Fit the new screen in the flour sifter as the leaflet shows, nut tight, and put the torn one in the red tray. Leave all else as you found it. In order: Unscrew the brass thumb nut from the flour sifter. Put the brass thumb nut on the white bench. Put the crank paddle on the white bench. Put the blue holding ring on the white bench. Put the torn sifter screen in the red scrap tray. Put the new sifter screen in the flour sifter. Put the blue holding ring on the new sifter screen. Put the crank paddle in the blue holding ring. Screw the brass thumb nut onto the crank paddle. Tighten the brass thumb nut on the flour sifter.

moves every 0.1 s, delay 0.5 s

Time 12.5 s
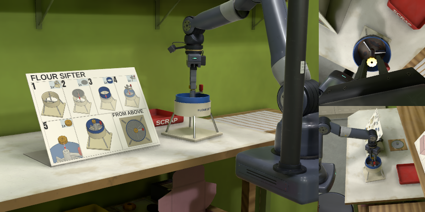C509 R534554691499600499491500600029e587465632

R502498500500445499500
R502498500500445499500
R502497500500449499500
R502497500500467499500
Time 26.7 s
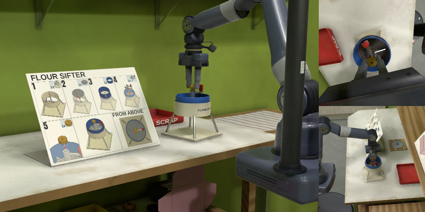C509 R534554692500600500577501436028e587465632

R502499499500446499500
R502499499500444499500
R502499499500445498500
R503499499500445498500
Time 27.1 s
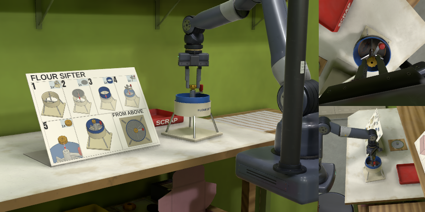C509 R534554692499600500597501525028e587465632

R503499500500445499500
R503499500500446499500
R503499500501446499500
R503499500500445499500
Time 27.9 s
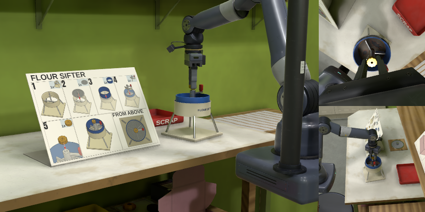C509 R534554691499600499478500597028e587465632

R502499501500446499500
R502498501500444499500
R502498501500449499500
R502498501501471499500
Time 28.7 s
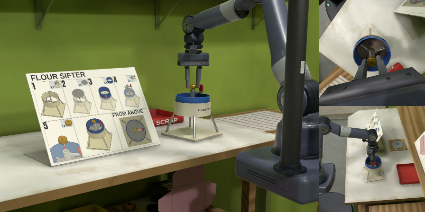C509 R534554691500600499407499462028e587465632

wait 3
R501499500500500500510
R501499500500500500509
hold
hold
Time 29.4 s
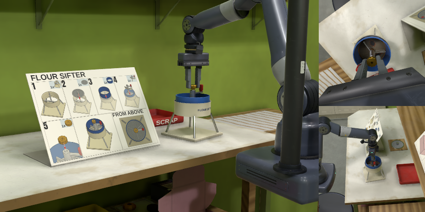C509 R534554691500600499411499454028e587465632

R501500500500503500500
R502499500501521500500
R502498500501542500500
R501498500500553500500
R500499500500555500500
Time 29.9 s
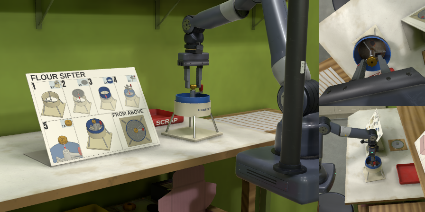C509 R534554691500600499411499454037e587465632

R501500500500554500500
R501500499500555500500
R501500500500555500500
R501500500501555501500
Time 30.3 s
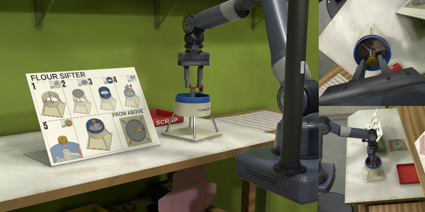C509 R534553692500600500400500495037e587465632

R501499500501555501500
R501499499500556500500
R501499500500555500500
R501500500500555500500
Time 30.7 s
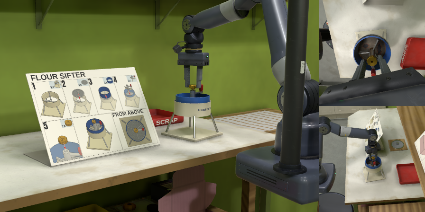C509 R534554692500600499429501570037e587465632

R501500499501555501500
R501500499501554501500
R501499500500555501500
R501499500500555500500
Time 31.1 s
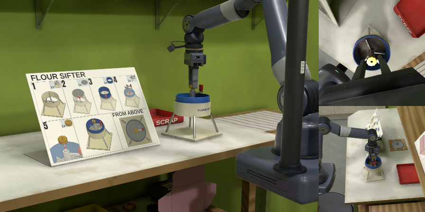C509 R534554692500600500493500600037e587465632

R501500500500554500500
R501500500500555501500
R501499500500555501500
R501499499500555501500
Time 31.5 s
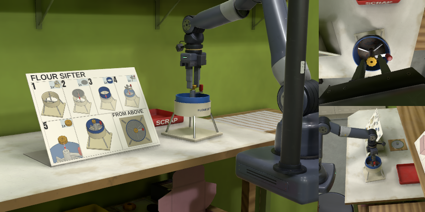C509 R534554691500600500576500565037e587465631

R501499499500555500500
R501500500501555500500
R500500500501555500500
R501500500500555501500
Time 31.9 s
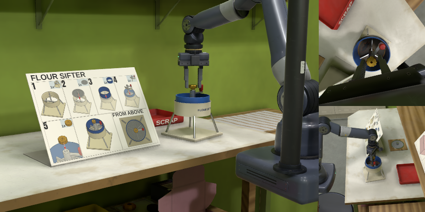C509 R534554692500600500599500489037e587465632

R501499500500555501500
R501499500501555500500
R501499499501555500500
R501500499500553500500
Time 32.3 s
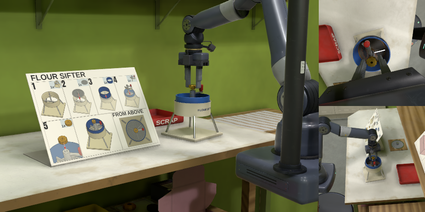C509 R534554692500600500567500426037e587465632

R501500500500534501500
R501500500500513500500
R501499499500502500500
R501499500500500500463
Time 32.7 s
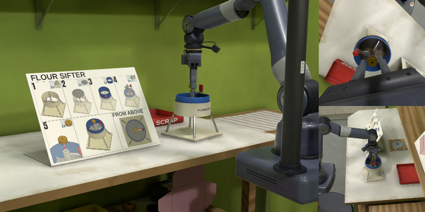C509 R534554692500600500491500400037e587465632

R501499500
hold
hold
R501500500500497500500
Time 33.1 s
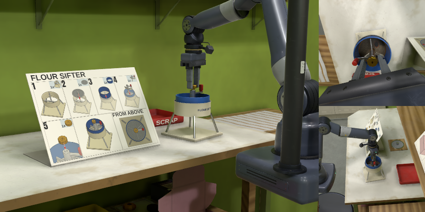C509 R534554692500600500442500418037e587465632

R501500500500479500500
R501499500500457500500
R501499500500446500500
R501499500500445500500
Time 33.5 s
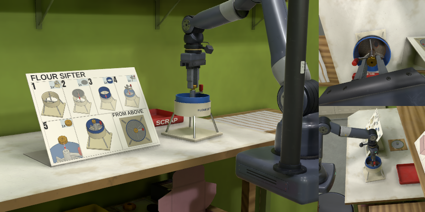C509 R534554691500600500442500418028e587465632

R501499500500446500500
R501499500500445500500
R501499500500444499500
R501499500500444499500
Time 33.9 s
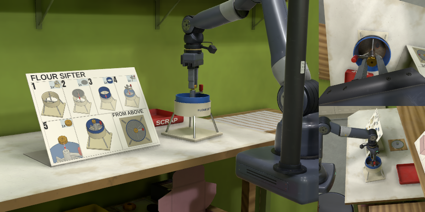C509 R534554691500600500471500404028e587465632

R501499500500445499500
R502499499499445499500
R502499499500445499500
R502499499500445499500
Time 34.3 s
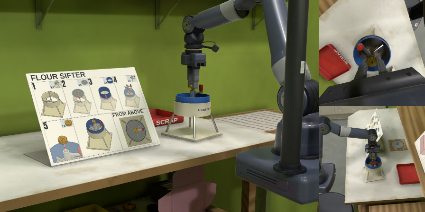C509 R534554692500600500559501419028e587465632

R502499499500445498500
R502499499500444498500
R502499499500445499500
R502499499500445499500
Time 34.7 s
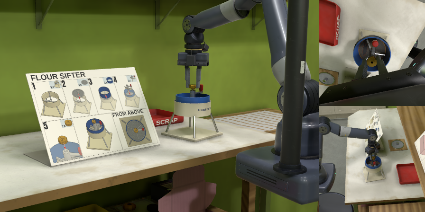C509 R534554692499600500598501479028e587465632

R503500500500446498500
R503500500500445499500
R503500500500444499500
R503500500501445499500
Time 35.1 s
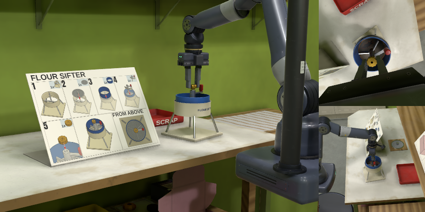C509 R534554692499600500582501558028e587465632

R503499500501445499500
R503499500501444499500
R503500500501444499500
R503500500501445499500
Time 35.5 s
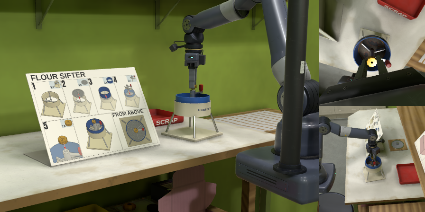C509 R534554692499600499513501599028e587465632

R502500501501446499500
R502499501501445499500
R502499501501444499500
R502498501501448499500
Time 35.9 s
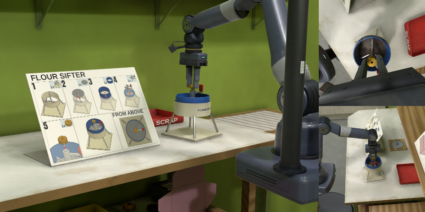C509 R534554691499600499427500569028e587465632

R502498501501465499500
R502498501501487499500
hold
hold
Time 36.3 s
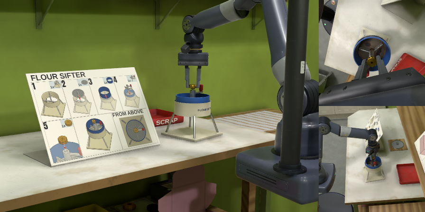C509 R534554691499600499400499504028e587465632

R501499500500500500500
hold
hold
hold
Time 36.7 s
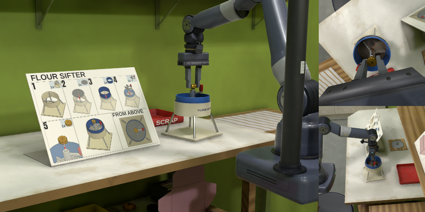C509 R534554691500600499411499454028e587465632

R501499500500500500510
R501499500500500500509
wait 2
R501500500501507500500
R502499500501528500500
R502498500501547500500
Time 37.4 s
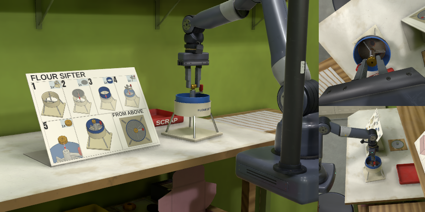C509 R534554691500600499411499454031e587465632

R501499500500553500500
R500500500500555500500
R501500500500555500500
R501499499500555501500
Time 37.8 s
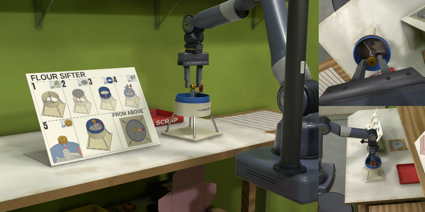C509 R534554692500600500410500457037e587465632

R501499499500556501500
R501500500500556500500
R501500500500554500500
R501499500501554500500
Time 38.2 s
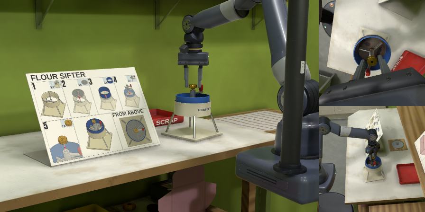C509 R534553692500600500405500531037e587465632

R501499500501555500500
R501500499500556501500
R501500499500556501500
R501499500500554500500
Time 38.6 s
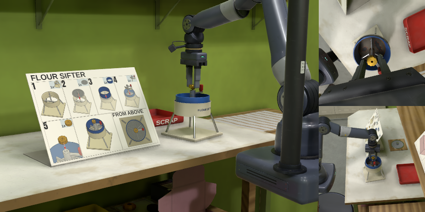C509 R534553692500600500459500591037e587465632

R501499500500554500500
R501500500501555501500
R501500500501556501500
R501499499500555501500
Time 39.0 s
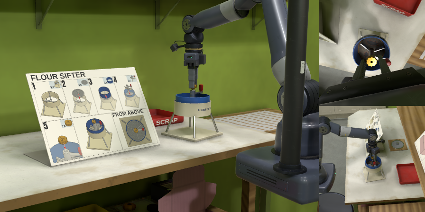C509 R534553692500600500540500592037e587465632

R501499500500555500500
R501500500500555500500
R501500500500556501500
R501500499501556501500
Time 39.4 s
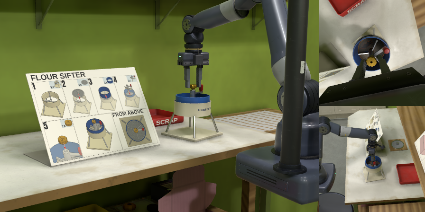C509 R534553692500600500594500534037e587465631

R501499499501555500500
R501499500500555500500
R501500500500555501500
R501500500501554501500
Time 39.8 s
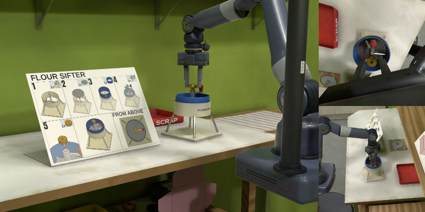C509 R534553692500600500589500454037e587465632

R501499500501555500500
R501499500500548500500
R501500499500528500500
R501500499500508500500
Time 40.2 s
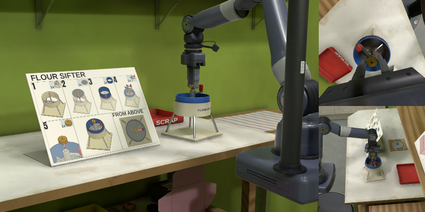C509 R534553692500600500525500403037e587465632

hold
R501499500500500501463
hold
R501499500500500500500
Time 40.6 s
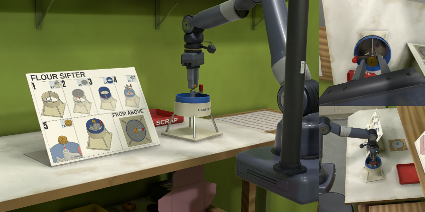C509 R534554692500600500445500416037e587465632

hold
R501499500500493500500
R501499501500473500500
R501499501500456500500
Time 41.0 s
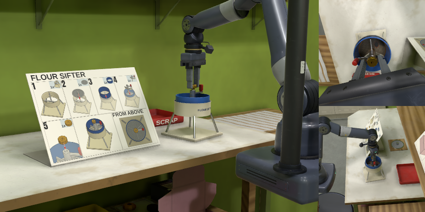C509 R534554691500600500443500418030e587465632

R501499500500449500500
R501499500500447500500
R501499500500446499500
R501499500500447499500
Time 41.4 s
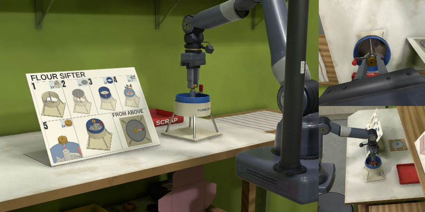C509 R534554691500600500446500416028e587465632

R501499500500447500500
R501499500500446500500
R501499499500447499500
R501499499500447499500
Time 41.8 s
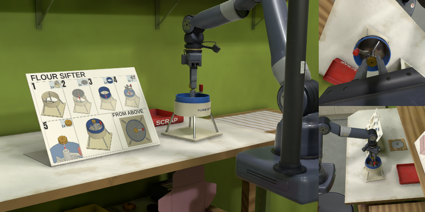C509 R534554692500600500515500401028e587465632

R502499499500447499500
R502499499500447499500
R502499499500447499500
R502499499500447499500
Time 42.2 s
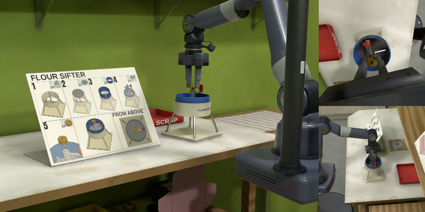C509 R534554692500600500586500450028e587465632

R502499499500446499500
R502499499500447499500
R502498499500447499500
R502498500500447499500
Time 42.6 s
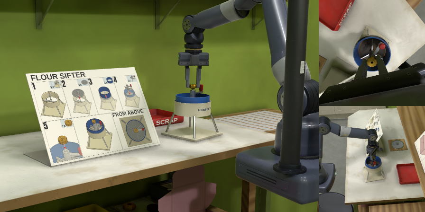C509 R534554692499600500599501517028e588465631

R502497500500447499500
R503498500500453499500
R503498500500474499500
hold
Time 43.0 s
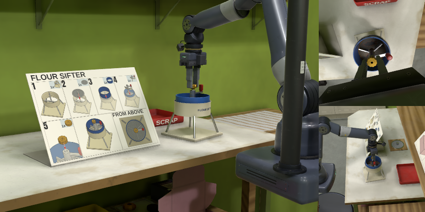C509 R534553692499600500548500588028e587465631

hold
R502499500500500500500
R502497500
R502495500
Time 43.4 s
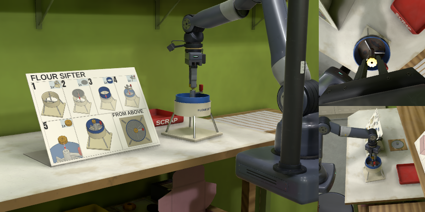C509 R534553692499600500484500599028e587465631

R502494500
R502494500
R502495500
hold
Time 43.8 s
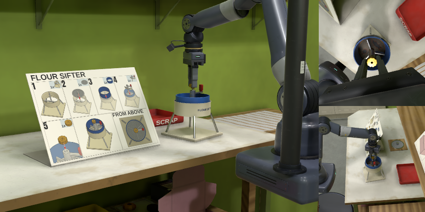C509 R534553692500600500476500597028e587465632

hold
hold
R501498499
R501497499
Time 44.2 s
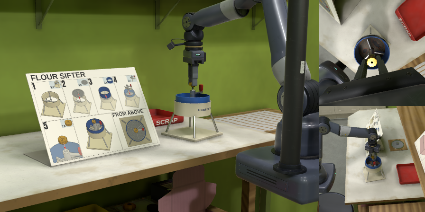C509 R534551692500600500476500597029e588465631

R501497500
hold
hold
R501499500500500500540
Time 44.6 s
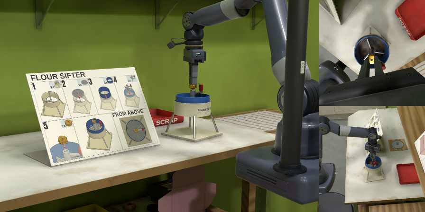C509 R534550692500600500477500597011e588465631

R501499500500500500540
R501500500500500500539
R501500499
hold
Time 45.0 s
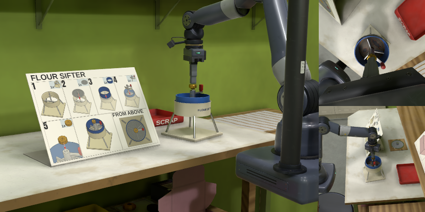C509 R534550692500600500477500597000e588465631

hold
hold
hold
hold
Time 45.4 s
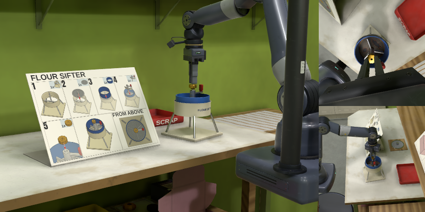C509 R534550692500600500477500597026e588465631

hold
R501504500
R501508500
R501509500
R502507500
hold
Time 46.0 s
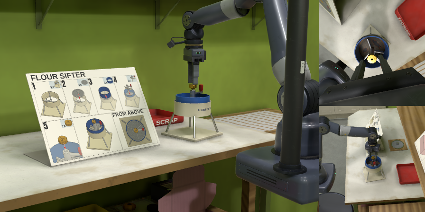C509 R534550691500600500477500597042e588465631

R501501500
hold
R501499499500500500460
R501499499500500500460
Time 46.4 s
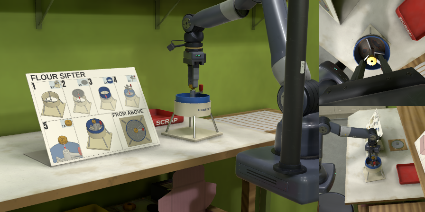C509 R534553692500600500477500597042e587465632

R501500500500500500460
R501500500
hold
hold
hold
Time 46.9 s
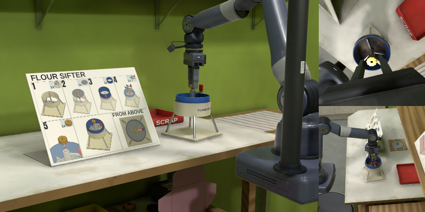C509 R534553692500600500477500597032e587465632

hold
R501499500
R501497500
R501495500
R501499500
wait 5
R501499500500478500500
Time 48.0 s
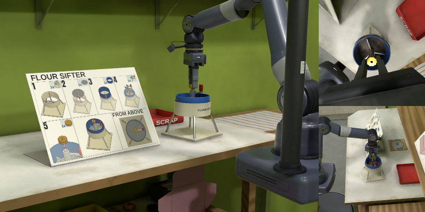C509 R534553692500600500477500597028e587465632

R501499500500456500500
R501499499500447500500
R501499499500446500500
R501499499500447500500
R501498499500446499500
R502497498499446499500
R502497499499450499500
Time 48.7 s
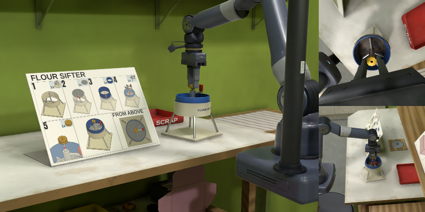C509 R534553692500600500449500586030e587465632

R502497499500468499500
R503498499500487500500
hold
hold
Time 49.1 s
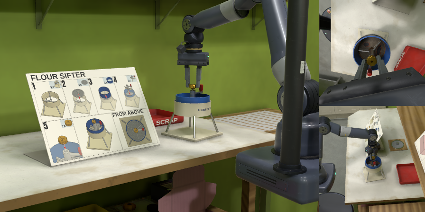C509 R534553692500600500403500524029e587465632

R502496499
R502493499
R502492499
R502492499500501499500
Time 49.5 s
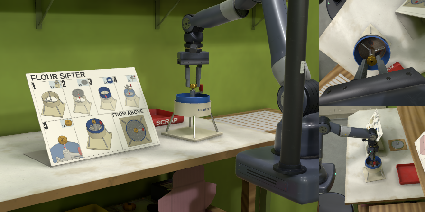C509 R534553692500600500403500476029e588465631

R502490499500505500500
R501489499500509500500
R502487499500514500500
R504486497500517500500
